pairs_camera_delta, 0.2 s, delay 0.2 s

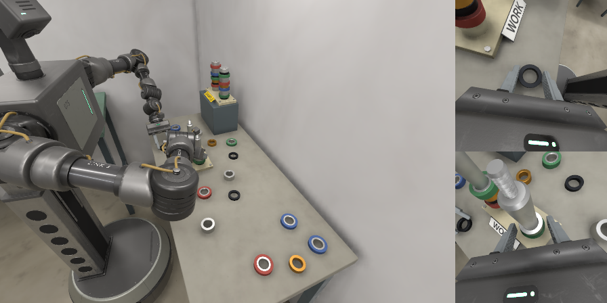R -132 14 948, 21 14 97, 95 20 -23, 61. L -322 -30 1080, 31 95 -5, -89 27 -37, 46. Base. Camera 667, 1 -78 -62

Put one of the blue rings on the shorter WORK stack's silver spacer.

R: position x=+9 y=+13 z=-36 rotation rx=+0.0 ry=+2.6 rz=+2.1 grip=+20 | L: position x=+3 y=-9 z=-8 grip=-10
